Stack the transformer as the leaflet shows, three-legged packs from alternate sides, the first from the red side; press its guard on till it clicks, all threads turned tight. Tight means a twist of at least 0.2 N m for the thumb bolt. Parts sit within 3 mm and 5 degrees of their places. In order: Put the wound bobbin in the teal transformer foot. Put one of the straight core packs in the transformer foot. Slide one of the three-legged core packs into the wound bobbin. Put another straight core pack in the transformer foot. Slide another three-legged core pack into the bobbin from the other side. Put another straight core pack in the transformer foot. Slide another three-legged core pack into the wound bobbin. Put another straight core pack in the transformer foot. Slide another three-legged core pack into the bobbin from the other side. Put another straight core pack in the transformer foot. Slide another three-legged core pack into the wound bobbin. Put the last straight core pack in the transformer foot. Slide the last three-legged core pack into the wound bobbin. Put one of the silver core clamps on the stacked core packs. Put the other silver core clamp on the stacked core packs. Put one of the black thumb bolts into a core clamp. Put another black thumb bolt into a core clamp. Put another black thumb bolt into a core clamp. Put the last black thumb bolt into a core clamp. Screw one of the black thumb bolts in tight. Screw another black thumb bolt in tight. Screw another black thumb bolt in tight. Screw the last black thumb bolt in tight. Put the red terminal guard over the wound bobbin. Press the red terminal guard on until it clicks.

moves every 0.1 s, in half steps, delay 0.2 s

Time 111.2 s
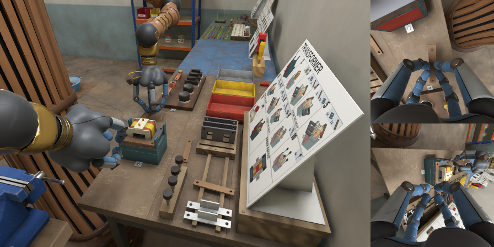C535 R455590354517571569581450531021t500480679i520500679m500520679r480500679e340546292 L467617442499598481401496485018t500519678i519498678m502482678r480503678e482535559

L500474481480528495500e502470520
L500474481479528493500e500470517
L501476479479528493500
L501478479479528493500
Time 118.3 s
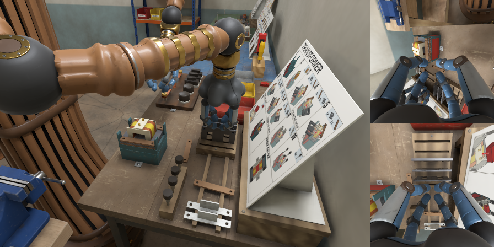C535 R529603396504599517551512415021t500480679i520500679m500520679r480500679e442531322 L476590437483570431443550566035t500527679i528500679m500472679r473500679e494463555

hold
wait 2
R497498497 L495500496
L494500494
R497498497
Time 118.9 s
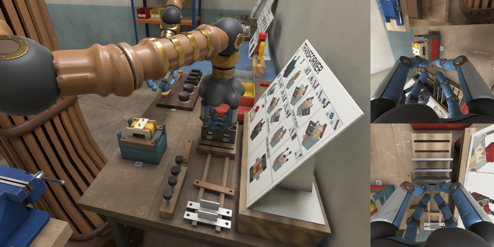C535 R529603396505598517552512415021t500480679i520500679m500520679r480500679e442531321 L476590437483570431443550566035t500527679i528500679m500472679r473500679e494463555

L494498498
hold
hold
R500506513
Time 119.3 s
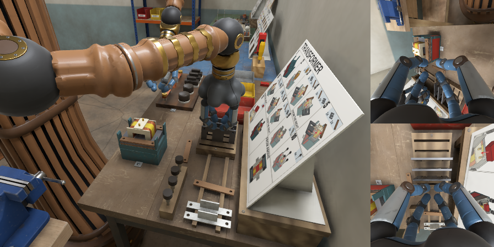C535 R529603396505598517551512415021t500480679i520500679m500520679r480500679e442531321 L476590436483570431443550566035t500527679i528500679m500472679r473500679e494464555

R502514524
R503524527
R505532523500500500500
R501536515e509512522
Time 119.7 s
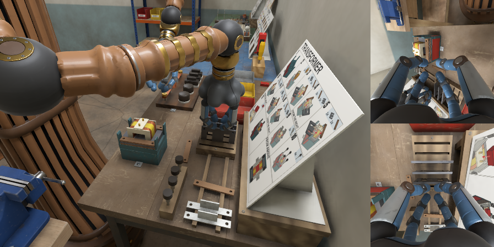C535 R529605399504598517552512415021t500480679i520500679m500520679r480500679e443532323 L475590436483571431443550566035t500527679i528500679m500472679r473500679e494464555

R497534503e502510511
R496528499
R496522499
hold
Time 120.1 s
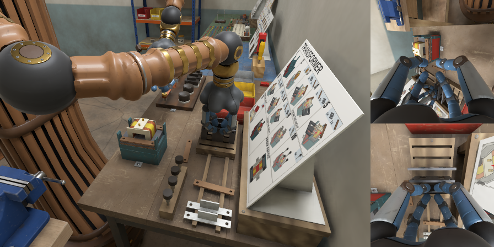C535 R530613402504599517551512415021t500480679i520500679m500520679r480500679e444535327 L476590437483570431443550566035t500527679i528500679m500472679r473500679e494464555

hold
R498498499t500503500i497500500m500497500r502500500
Rt500505500i495500500m500495500r505500500
Rt500505500i494500500
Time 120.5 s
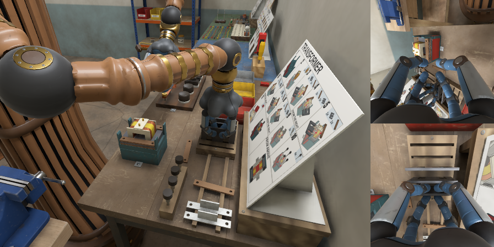C535 R530616402504598517551512415021t500480679i520500679m500520679r480500679e444537328 L476590436483570431443550566035t500527679i528500679m500472679r473500679e494464555

R496498499t500506500i494500500m500495500r505500500
Rt500502499i498500499m500498499r502500499
Rt500505496i492501495m501492495r508499495
Rt500509494i486501491m501486491r515499491
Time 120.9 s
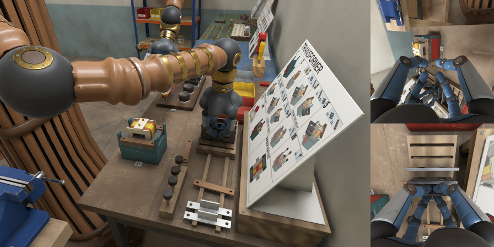C535 R530616402504598517551512415013t500484680i516499680m500517680r483500680e444537328 L476590437483570431443550566035t500527679i528500679m500472679r473500679e494464555

Rt500512492i483501489m501482489r518499489
R498492499t500511493m502484491
R498476499t500511494i485502491r515497491
R496456499i486503492
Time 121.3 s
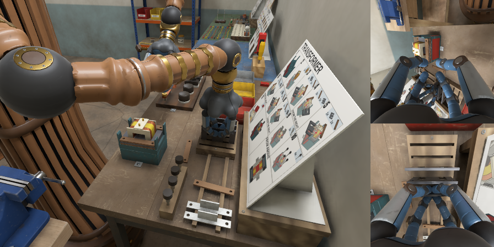C535 R530616402504599517551512415008t500486678i513499678m499514677r486502678e444537328 L476590436483570431443550566035t500527679i528500679m500472679r473500679e494464555

R489440496504500499500
R480428491509500499500r515496491e488480468
R462420481517500495500e465490448
R448418473523498495500e440506435 L495500496501500498500
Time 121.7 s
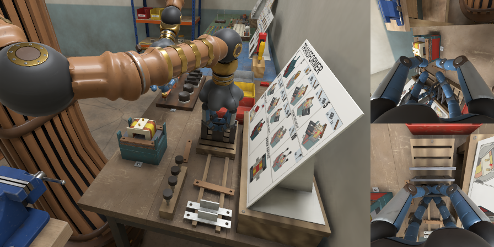C535 R529606402505598519551514415007t500487678i512498677m499514677r486502678e442533323 L476590437483570431443550565035t500527679i528500679m500472679r473500679e494464555

R439418468527500495500e429516437
R439420468527500495500e423520441
R433426468529498495500i486504492m503485491r515495491e415526447
R425436466530498493500e404536452
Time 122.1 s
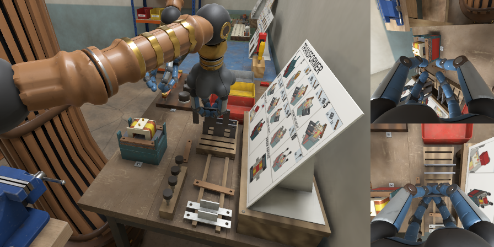C535 R520591398509594532552523418007t500487678i512498677m499513677r486502678e431535311 L476590436483571431444550566035t500527679i528500679m500472679r473500679e494466557

R416454460530500493500e389548461
R409470458531500496500e378558472
R407486457529498495500i486505492m504485491r515494491e373564488
R407500457527498495500e370568501
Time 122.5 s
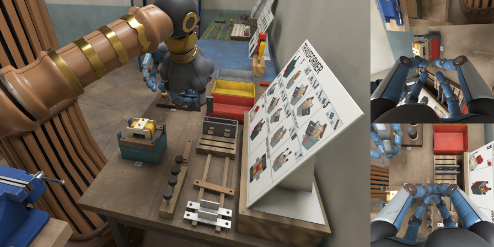C535 R502576389515583554554539426007t500487678i512499678m499513677r486502678e401546299 L476590436483571431444550566035t500527679i528500679m500472679r473500679e494465557

R412514461527500497500e374566515
R415524464527498497500e380562528
R420534468525498496500t499510494i486506491r515493491e386558541
R426542468525498496500e391540534
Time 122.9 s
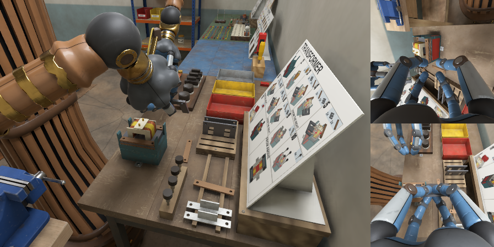C535 R482577381519570569557550434008t500487678i513499678m499514677r486502678e371561301 L475590436483571431444550566035t500527679i528500679m500472679r473500679e494465556

R428550471525498496500e397518521
R426556468525498496500e402520532
R436554471522498497500e422526543 L497498501
R459544484513498498500t499510494i487506492m505485491r515492491e460520530
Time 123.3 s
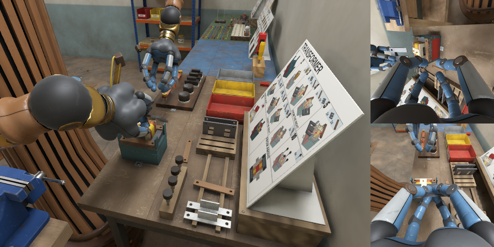C535 R468585375521557580559558444008t500487678i512499678m498514677r486501678e352567307 L475590436483571431444550566035t500527679i528500679m500472679r473500679e494465556

R482532496e489510513 L497500501
R496516501e501502503
Re505498498
R497498501502500501500
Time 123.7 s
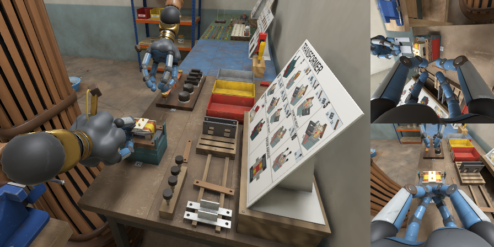C535 R459595371522547585561562450008t500487678i512499678m498514677r486501678e340572314 L475590436483571431444550566035t500527679i528500679m500472679r473500679e494465556

Rt499510494i487507492r515491491
R496498501500500500500
R497498501
hold
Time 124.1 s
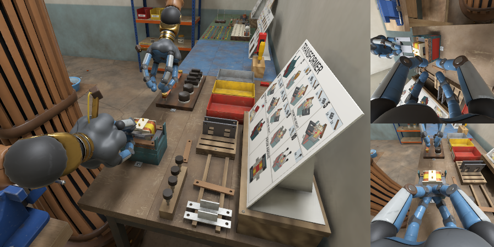C535 R459595371522547586560563451008t500487678i512499678m498514677r486501678e340572315 L475590436483571431444550566035t500527679i528500679m500472679r473500679e494465556

hold
Rt499510494m506485491r515490491
hold
Rt499510494i487508492
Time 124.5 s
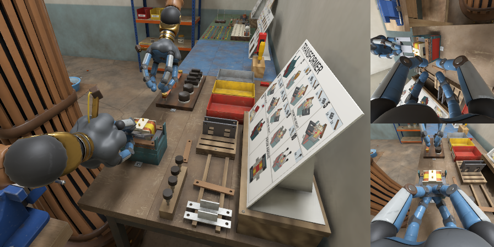C535 R459595371521547586560562450008t500486678i512499678m498513677r486501678e340571314 L475590436483571431444550566035t500527679i528500679m500472679r473500679e494465556

R499498504t499511494
Rt499511494m507485491
Rt499511494
Rt499511493
R498498499t499510494i488508493m507486492
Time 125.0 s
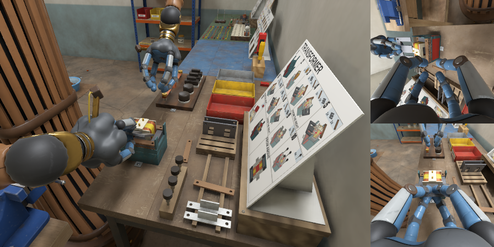C535 R459595371521547586560562450008t500487678i513499678m499514677r486501678e340572314 L475590436483571431444550566035t500527679i528500679m500472679r473500679e494465556

R498510499t499509495i489508494m507488493r513491492
R498526499t499508495i490508494r512491493
R498540499t499508495i490508494m507489493r512492493
R498544499t499508495i491507494m507490494r511492493
R498544495t498507496r511492494
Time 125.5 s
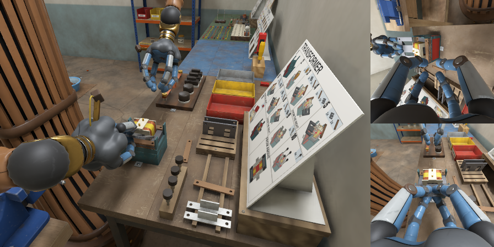C535 R459598371521547586560563451008t500486678i513499678m499514678r486501678e340572315 L475590436483571431444550566035t500527679i528500679m500472679r473500679e494465556

R494542492t498507496i491507495
R493538491t498507496r510492494
R496532492t498506497i492507496
R497520501t498506497i491508495m508489493r512492493
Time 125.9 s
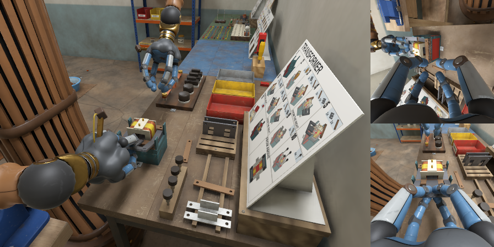C535 R459609369522546586561563451009t500487677i513499678m499515678r485501678e339575319 L475590436483571431444550566035t500527679i528500679m500472679r473500679e494465556

R501510509t498506497
R502504518t498505497
R504504525t498505497
R506504532t500506497i490502494m502487493r513498493
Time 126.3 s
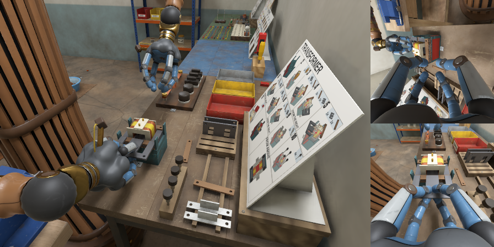C535 R459612369522545586561563452010t500487677i514498678m498517679r484502679e340576320 L475590436483571431444550566035t500527679i528500679m500472679r473500679e494465556

R506502536
R506502536
R506502532
R503502522
